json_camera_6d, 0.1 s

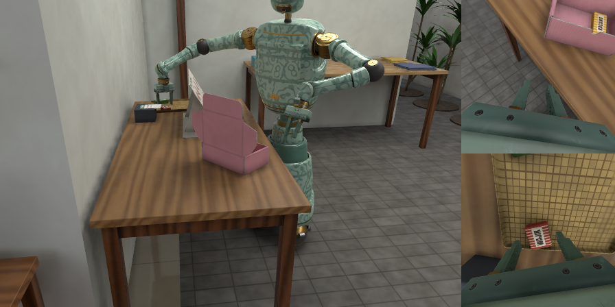R -397 -304 2202, 0 92 39, 85 -20 48, 70. L 267 -86 1615, -35 94 -3, -75 -26 60, 32. Base. Camera 641, 1 -92 -40
{"right": {"position": [-0.397, -0.304, 2.202], "rotation": [-0.523, -0.331, 0.786, 0.853, -0.198, 0.484], "gripper": 0.070}, "left": {"position": [0.267, -0.086, 1.615], "rotation": [-0.558, -0.235, -0.796, -0.753, -0.258, 0.605], "gripper": 0.032}, "base": [0.000, 0.000, 0.000]}

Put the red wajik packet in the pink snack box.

{"right": {"position": [-0.398, -0.289, 2.210], "rotation": [-0.523, -0.332, 0.785, 0.852, -0.197, 0.485], "gripper": 0.070}, "left": {"position": [0.267, -0.086, 1.615], "rotation": [-0.558, -0.236, -0.796, -0.754, -0.258, 0.605], "gripper": 0.032}, "base": [0.000, 0.000, 0.000]}
